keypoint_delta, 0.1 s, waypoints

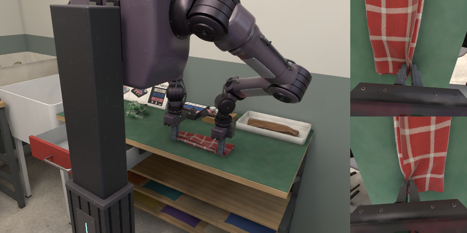R 201 568 1021, 2 100 4, 55 -5 83, 5. L 14 569 1144, 2 100 3, -56 4 -83, 11. Base. Camera 1404, 1 38 92, 100 -2 0

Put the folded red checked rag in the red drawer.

R502502502497501495503500503 L502502502502501506496501498 B500501500
